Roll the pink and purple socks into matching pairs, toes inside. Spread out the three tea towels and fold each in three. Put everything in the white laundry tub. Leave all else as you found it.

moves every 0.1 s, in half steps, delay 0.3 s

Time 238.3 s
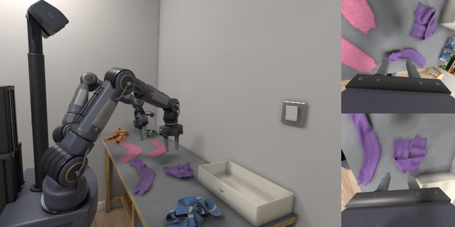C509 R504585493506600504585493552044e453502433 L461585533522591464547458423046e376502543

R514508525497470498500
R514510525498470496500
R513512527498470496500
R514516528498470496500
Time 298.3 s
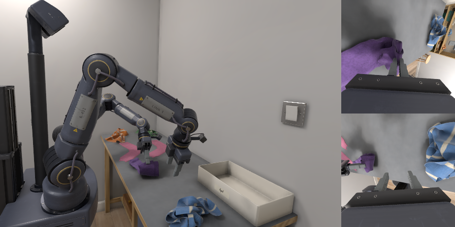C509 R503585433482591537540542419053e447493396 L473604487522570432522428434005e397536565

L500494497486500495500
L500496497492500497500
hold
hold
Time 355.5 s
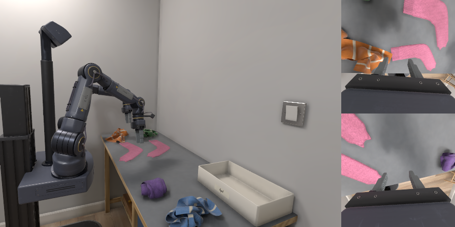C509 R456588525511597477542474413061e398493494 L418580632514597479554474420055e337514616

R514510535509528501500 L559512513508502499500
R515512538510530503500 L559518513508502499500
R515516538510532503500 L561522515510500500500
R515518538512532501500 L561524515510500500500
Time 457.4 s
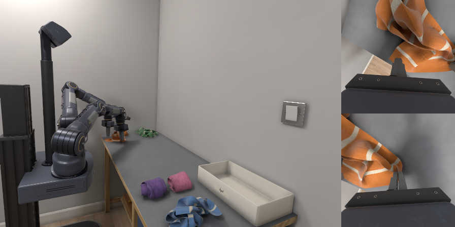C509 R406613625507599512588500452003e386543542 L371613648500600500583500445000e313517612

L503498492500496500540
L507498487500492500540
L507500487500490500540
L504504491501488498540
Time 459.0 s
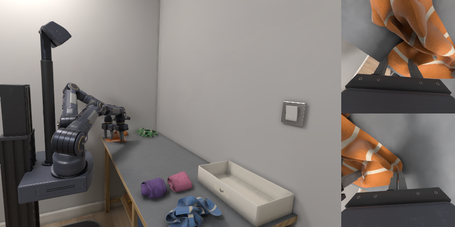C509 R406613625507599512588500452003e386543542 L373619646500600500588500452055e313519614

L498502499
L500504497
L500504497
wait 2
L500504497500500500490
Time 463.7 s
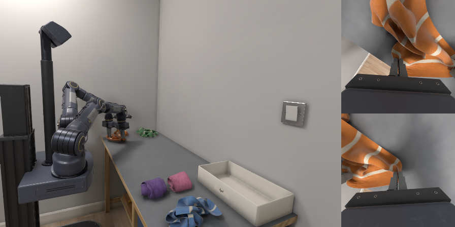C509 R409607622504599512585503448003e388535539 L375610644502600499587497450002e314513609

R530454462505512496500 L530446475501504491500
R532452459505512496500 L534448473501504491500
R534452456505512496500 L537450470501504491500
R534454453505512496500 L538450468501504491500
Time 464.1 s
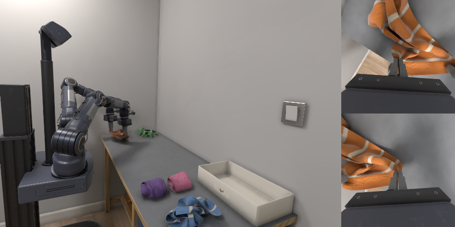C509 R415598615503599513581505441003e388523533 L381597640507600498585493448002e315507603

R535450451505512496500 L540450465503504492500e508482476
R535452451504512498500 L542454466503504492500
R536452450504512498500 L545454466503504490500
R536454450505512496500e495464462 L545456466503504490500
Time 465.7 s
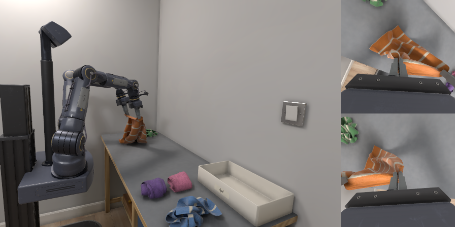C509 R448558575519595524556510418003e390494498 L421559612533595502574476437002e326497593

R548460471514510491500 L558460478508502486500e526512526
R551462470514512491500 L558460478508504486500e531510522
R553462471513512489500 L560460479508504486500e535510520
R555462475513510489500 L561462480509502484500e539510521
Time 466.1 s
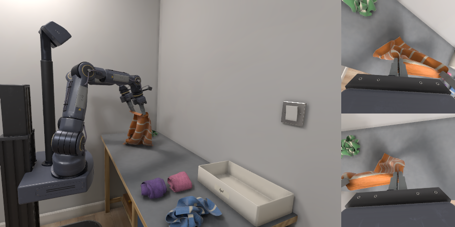C509 R458550569527591531550515414003e391491491 L433550607542591506570473434002e332499598

R556460477514510491500 L563462481509502484500
R559460476514512491500e510498493 L565462482508504486500
R560464479513512489500e511502498 L565464482508504486500
R560464482513510489500e515502496 L565464485507502483500
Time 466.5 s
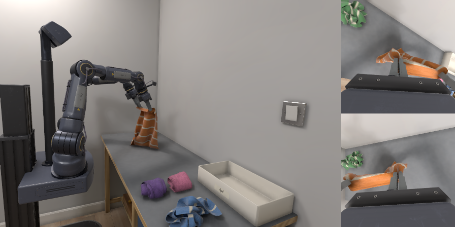C509 R470542563536585537544520412003e393489486 L447542603551585511565469431002e340501602

R561464480514510491500e520502497 L568462485507502483500
R560464482514510491500 L568462485508504486500
R563464484514510491500 L568464485508504486500
R565466485513512489500 L568466488508502486500
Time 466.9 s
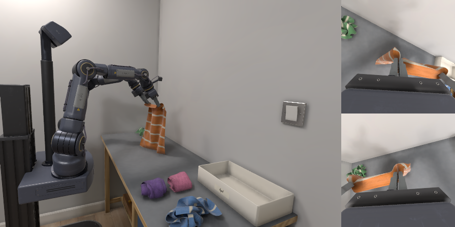C509 R484534559545579542538526411003e396489485 L461534600560579514560466428002e352504604

R561470487513510489500 L564468490508502486500
R553472489511508491500 L557470489508502486500
R539478491509506494500 L543478492505502489500
R526484494506506495500 L529484494503502492500
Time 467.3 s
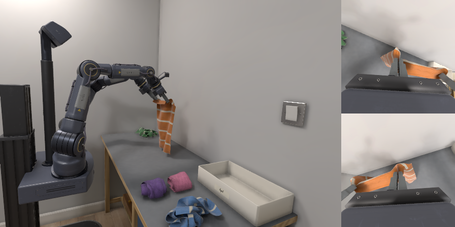C509 R498527556554571546533532411003e402491486 L477527597568571517555465424002e365507603

R512492497 L512492497
hold
hold
hold
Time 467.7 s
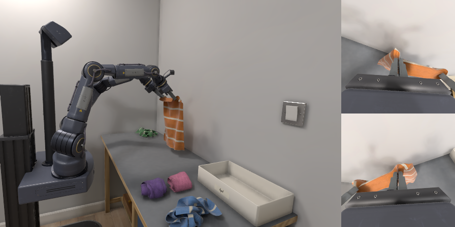C509 R506523555559565547531536412003e404491487 L486523596573566518552464423002e370508602

R498498499502500501500 L500498497
hold
hold
hold
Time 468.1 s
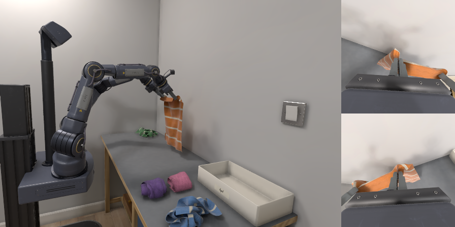C509 R506523554559565547531536412003e404491487 L486523596573566518552464423002e370508602

hold
hold
hold
hold
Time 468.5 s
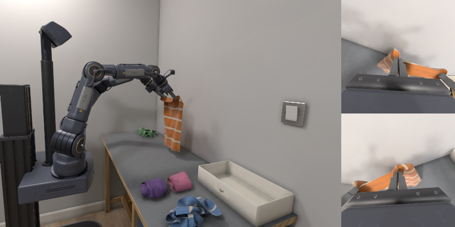C509 R506523555559565547531536412003e404491486 L486523596573566518552464423002e370508602

hold
hold
hold
hold
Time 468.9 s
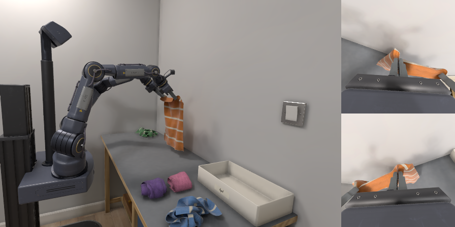C509 R506523555559565547531536412003e404491486 L486523596573566518552464423002e370508602

hold
hold
hold
hold
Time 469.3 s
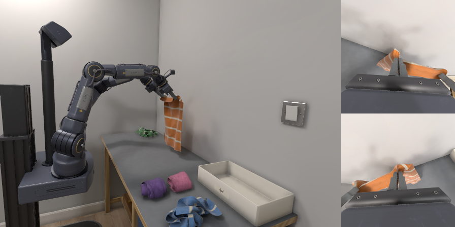C509 R506523555559565547531536412003e404491486 L486523596573566518552464423002e370508602

hold
hold
hold
hold
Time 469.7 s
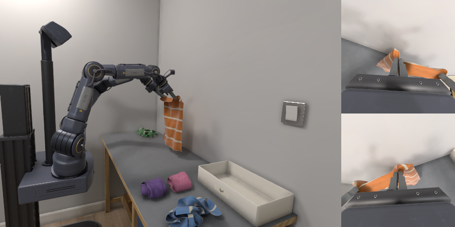C509 R506523555559565547531536412003e404491486 L486523596573566518552464423002e370508602

hold
hold
hold
hold
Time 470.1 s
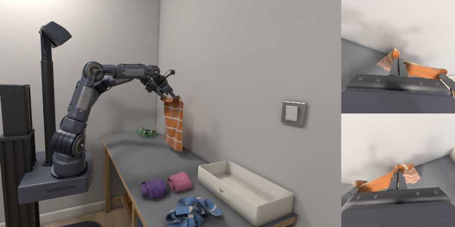C509 R506523555559565547531536412003e404491486 L486523596573566518552464423002e370508602

hold
hold
hold
hold
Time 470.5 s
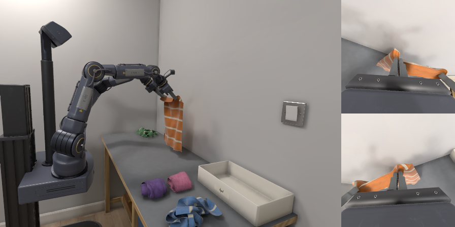C509 R506523555559565547531536412003e404491486 L486523596573566518552464423002e370508602

R512500504 L511500505501500498500
R528502513501500498500 L527502514
R546508521502500497500 L547506524502500497500e545526503
R558510525504500495500 L557508531504500495500e552532503
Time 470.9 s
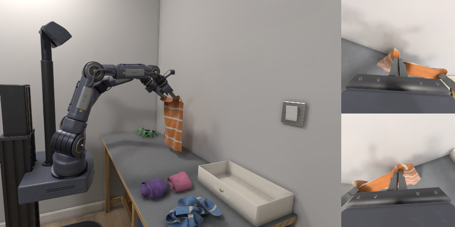C509 R507523555559565547530536412003e406492487 L487523596573566518552464422002e371508602

R562514527504500495500 L558512532503500492500e553530499
R554516524504500495500 L553514529503500492500e542530496
R543518519504500495500 L542516523505500494500
R533520512504500495500 L532520518505500494500
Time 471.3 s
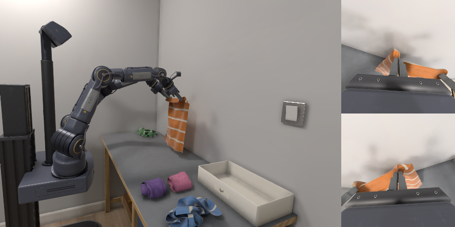C509 R520525561561563548531537412003e416498494 L499526603575564519551463422002e381514602

R520522507504500495500 L517522510
R506524502 L504524505
R489530492499500502500 L488530496499500502500
R475534484495500506500 L474536488498500506500
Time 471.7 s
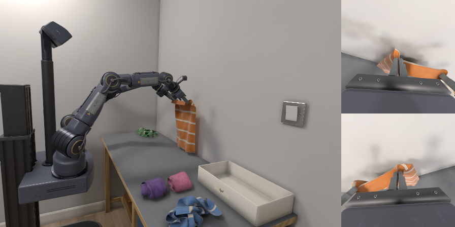C509 R527530564562560550533538413003e422502497 L506530607577560520549463421002e386518602

R464540479496500509500 L461540482496500509500
R456542476496500509500 L452542478496500509500
R451544472496500509500 L449546475496500509500e467494518
R448544473496502509500 L449546475495500511500
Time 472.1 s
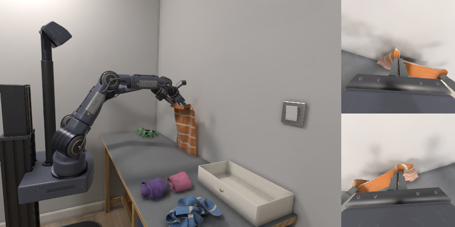C509 R523538562560563549532537413003e419500495 L502538605575563519550464422002e382517604

R454544474493502510500 L453544476495500511500
R458544477492502511500 L455542477495500511500
R460544476493502513500e482494502 L456542478495498511500
R460544476493502513500 L458544480495498514500
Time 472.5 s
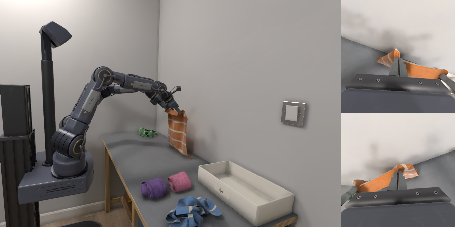C509 R513548557556569546529536411003e412495491 L492548600571569517553464423002e374515607

R459542478493502513500 L460542481495498514500
R460542476493502513500 L460542481495498514500
R461542479495502511500 L458542480495498514500e490502507
R461542479493502513500 L458542480493498513500
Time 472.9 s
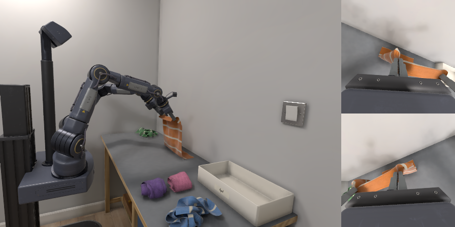C509 R504558552549576542525534409003e409494490 L483558595564575515557466425002e370513608

R461542479493502513500 L458544480493498513500
R459542478493504513500 L458544480495498514500
R460542476492504511500 L458542480495498514500
R459542478492502511500 L458542480495498514500
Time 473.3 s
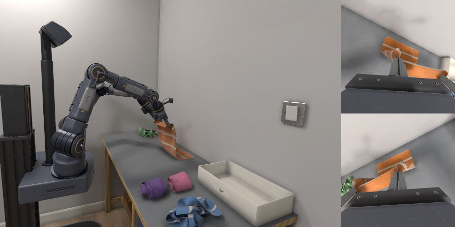C509 R495568548542582538521532408003e406493489 L474568591557581512561468427002e367513609

R459542478493502513500 L458542480495498514500
R460542476493502513500 L458542480495498514500e497506508
R459542478493502513500 L456542478495498514500
R459542478492504511500 L458542480495498514500
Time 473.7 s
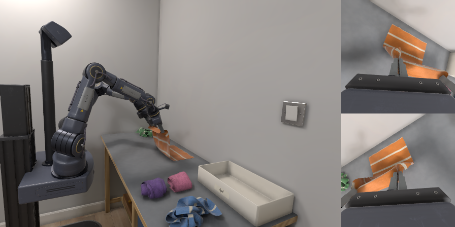C509 R487577544536587533516529406003e404492489 L466577587548587509565471429002e365512609

R459542478492504511500 L459542478495496514500
R459542478491504513500 L458542480495496516500
R460544476491504513500 L458544480495496516500
R460544476491504513500 L459544478495496514500
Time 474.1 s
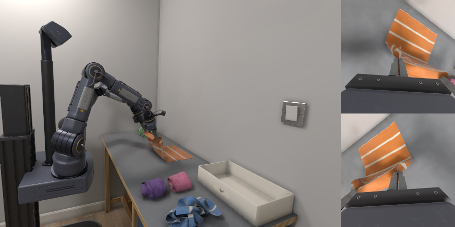C509 R478587540528592528512526404003e403492490 L457587582540592506569475432002e365513610

R459542478491504513500 L459542478497496515500e510512507
R459542478491506513500 L456542478495496516500
R458540477492506511500 L456540478495496516500
R458538477492504511500e494508523 L456538478497496515500
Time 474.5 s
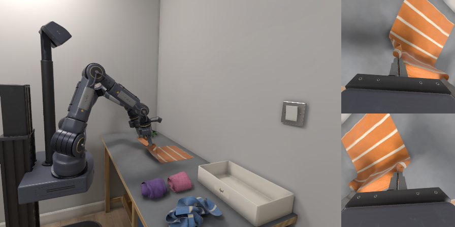C509 R469596535519596521507520402003e403493492 L448597578529596504573480435002e366514611

R456536478489504512500e494508525 L455536477497496515500
R455536477489504512500e498508520 L453536476497496515500
R454534474490504510500 L453532476497496515500
R452532475490504510500 L452530475499496514500
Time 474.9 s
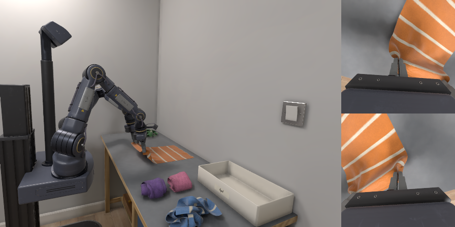C509 R459606530510599513502513401003e402494496 L438606573517599501578487438002e368516612

R452528475489504509500 L450528474501496516500
R450528474489504509500 L448528473501496516500e517510500
R453526476490502507500 L453524476501498513500
R459524478491502506500 L460522481500498510500
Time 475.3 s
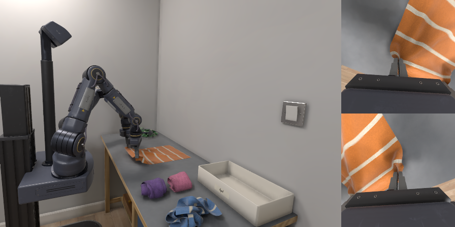C509 R450612526504600506499506400003e400495499 L428612568508600501580494440002e370516611

R468518482495502504500 L469518485
R481512489 L478514489
R492506494 L487506493
hold
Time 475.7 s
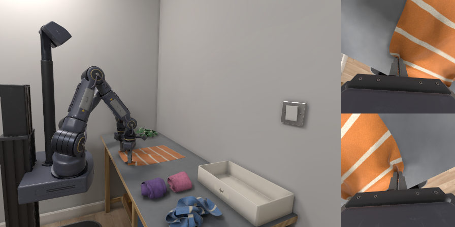C509 R441617521500600501497501400003e399496501 L420617564501600500581499442002e372518611

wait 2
R494500498500498500500 L500500500499498502500
R489500495498494499500 L501502498500494503500
R487500493498494499500 L501502498500492503500
R487502493500494500500 L503500500500492500500
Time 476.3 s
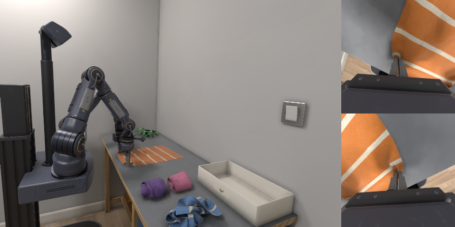C509 R440618521499600501497501400003e399496501 L419618563501600500581499442002e372518611

R486502495500494500500 L503500500500492500500
R486502495498494499500 L501502498500494500500
L501502498500496500500
hold
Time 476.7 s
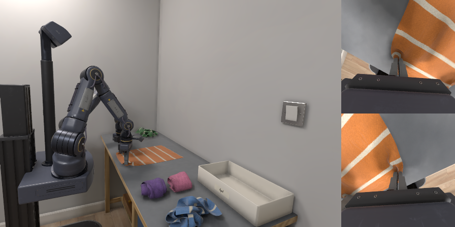C509 R437619520500600501502501400003e397495500 L419619564500600500585500447002e373518611

hold
hold
R498502486499500502540 L489498505502500501540
R498502476499500502540 L480498510502500501540
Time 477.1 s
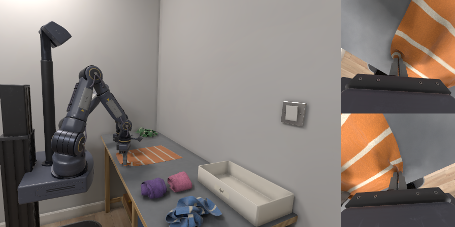C509 R436619519501600500504500400003e396495500 L419619563500600500586500449002e374518611

R500502473499500502540 L477500511500500500540
R502500474500500500540 L479500512500500500540
R501498481500500500534 L483500510500500500540
R499500484 L486500505502500501536
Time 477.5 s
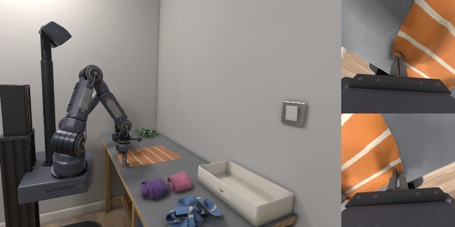C509 R436619516500600499504499400021e398494498 L416619565499600500586500449005e371517611

R500500490 L492500501
hold
hold
hold
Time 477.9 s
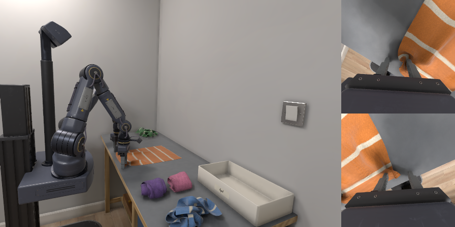C509 R436619513500600499504499400055e399494496 L414619567499600500586501449055e368516611

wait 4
R499500502 L497500500
hold
R498500499
hold
hold
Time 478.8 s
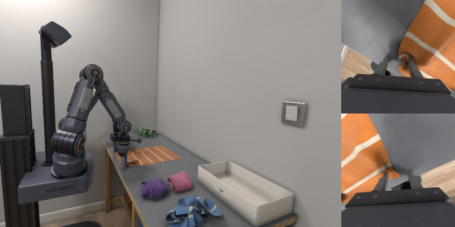C509 R436619513500600499504499400055e399494496 L414619567499600500586501449056e368516611

R498486496500498500500 L497486500500502500500e489498505
R497472493502494501500 L494472501498506499500e476490502
R500460490503488500500 L495460504500516497500e467484498
R505456489501480498500 L497456508501524498500
R510456493500474500500 L500456510500530500500
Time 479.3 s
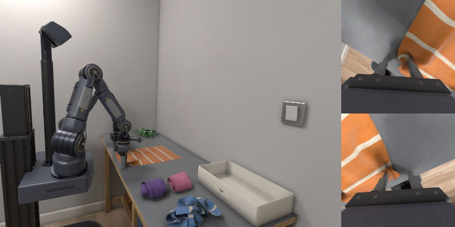C509 R436616512500600500506500400055e397492494 L413616567499600499585500447055e365514612

R517460497500470500500 L505460511500532500500
R522466501500470500500 L511466515500534500500
R528468503500470500500e506498485 L517468517500534500500
R531476508500470500500 L522476518500532500500
